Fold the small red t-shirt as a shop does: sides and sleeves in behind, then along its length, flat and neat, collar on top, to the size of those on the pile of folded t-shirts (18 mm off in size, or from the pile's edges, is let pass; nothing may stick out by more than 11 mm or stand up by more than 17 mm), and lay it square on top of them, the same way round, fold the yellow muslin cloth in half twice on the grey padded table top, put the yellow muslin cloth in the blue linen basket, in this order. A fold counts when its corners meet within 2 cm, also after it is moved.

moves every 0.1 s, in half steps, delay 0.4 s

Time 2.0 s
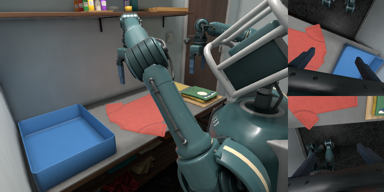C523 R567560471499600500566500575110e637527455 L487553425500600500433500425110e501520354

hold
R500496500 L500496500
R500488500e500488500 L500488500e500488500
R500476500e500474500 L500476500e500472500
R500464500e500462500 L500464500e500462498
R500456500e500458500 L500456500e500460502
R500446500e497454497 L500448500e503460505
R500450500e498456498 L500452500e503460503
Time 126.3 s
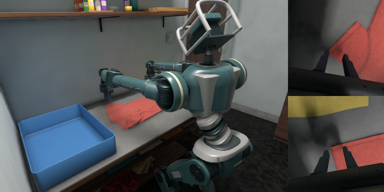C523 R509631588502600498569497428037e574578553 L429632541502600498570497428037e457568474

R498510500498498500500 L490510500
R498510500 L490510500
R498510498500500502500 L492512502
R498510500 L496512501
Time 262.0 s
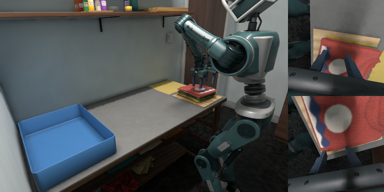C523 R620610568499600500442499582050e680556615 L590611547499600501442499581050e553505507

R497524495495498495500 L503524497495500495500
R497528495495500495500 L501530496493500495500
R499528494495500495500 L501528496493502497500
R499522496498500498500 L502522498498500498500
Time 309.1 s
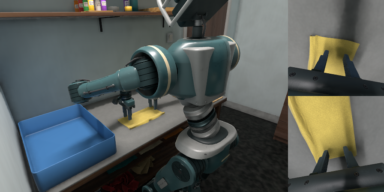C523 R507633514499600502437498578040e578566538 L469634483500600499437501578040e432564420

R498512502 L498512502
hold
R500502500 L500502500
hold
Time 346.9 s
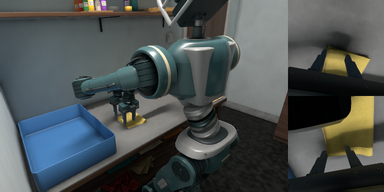C523 R473632472493600506578501563054e537571512 L458633495499600499578501563054e433562426

R500500500
hold
hold
hold
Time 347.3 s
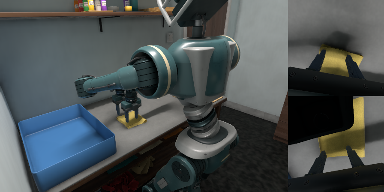C523 R476631475494600507578500563055e540570516 L461632498499600499578501563055e435562429

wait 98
R497502497500502498496
R494502491502502498489
R491502488
R491504488502500498493
R491504486502500498500
R490504484503500497493
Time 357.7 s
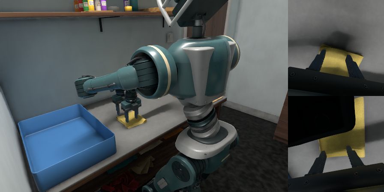C523 R475631475495600507578500562053e540570515 L461633497499600499578501563055e435562429

R488502484
R489502486502500498496
R491502488502502498500
R494504491
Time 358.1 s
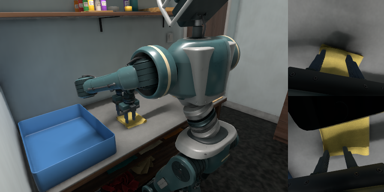C523 R473632472497600508578498562037e537570512 L461633497499600499578501563055e435562429

R495508495502500500500
R497510497
R497510497
R495510497
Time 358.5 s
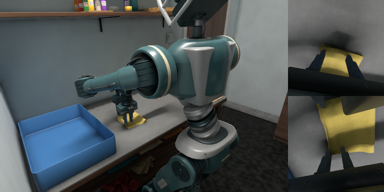C523 R471633469499600509579495562026e533570507 L461633497499600499578501563055e435562429

R495512495
R495512495
R495510497
R495508497
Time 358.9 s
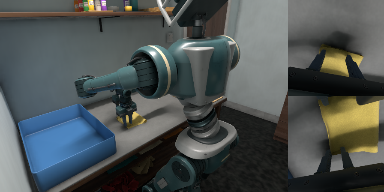C523 R470635468499599510579494562026e532571505 L461633497499600499578501563055e435562429

R498506498
hold
hold
hold
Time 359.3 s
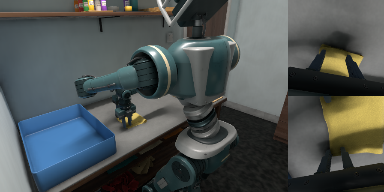C523 R469637467499599510579494562026e532572503 L461633497499600499578501563055e435562429

hold
R500502500
R500504500
R500504500
R500504500
hold
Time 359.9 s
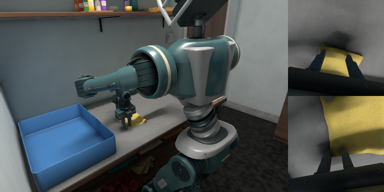C523 R469638467499599510579495562026e532573503 L461633497499600499578501563055e435562429

R500504500
hold
R502506500500500500495
R502504502
R503504503
hold
R502504502500500500496
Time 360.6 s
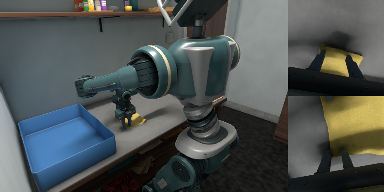C523 R469638467499599510579495562026e532573503 L461633497499600499578501563055e435562429

R505506503
hold
R503504503
hold
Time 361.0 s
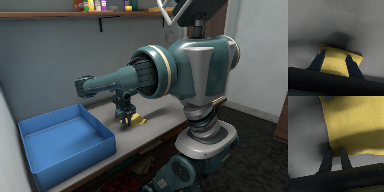C523 R469638467499599510579495562018e532573503 L461633497499600499578501563055e435562429

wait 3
R503506503500500498505
R505506505
hold
R505504503
hold
